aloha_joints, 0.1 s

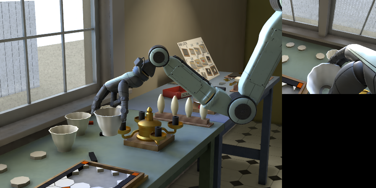R joints 7 16 113 1 -84 40, 687 -28 970, 28 37 -89, 80 -60 0, 94, tips 19 -2 150, 31 115 150, 8 107 150, -14 52 67. Torso joints 644. Base. Camera 712 1388 1377, -9 -97 -23, -100 10 0
[0.119, 0.278, 1.977, 0.014, -1.469, 0.692, 0.82, 0.019, -0.002, 0.150, 0.031, 0.115, 0.150, 0.008, 0.107, 0.150, -0.014, 0.052, 0.067, 0.644, 0.000, 0.000, 0.000]

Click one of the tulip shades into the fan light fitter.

[0.206, 0.219, 2.122, 0.132, -1.582, 0.555, 0.69, 0.023, 0.047, 0.149, 0.029, 0.087, 0.150, 0.007, 0.081, 0.145, -0.014, 0.052, 0.067, 0.644, 0.000, 0.000, 0.000]
